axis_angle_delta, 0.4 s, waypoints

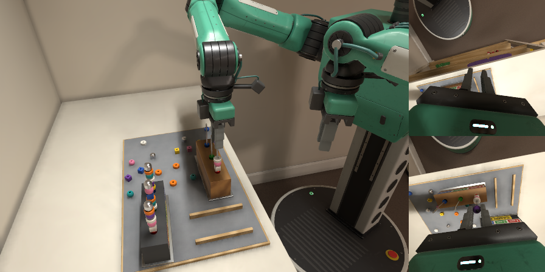R 587 -92 179, 1 0 -100, 31 95 0, 18. L 454 104 240, 1 -1 -100, 71 71 0, 20. Camera 906 373 587, -42 -70 -57, -84 53 -3

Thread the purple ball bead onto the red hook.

right position: 0.1 0.1 -3.9; gripper: 1.4
left position: 0.0 0.0 0.0; rotation: 0.78 -0.60 0.17 0.1
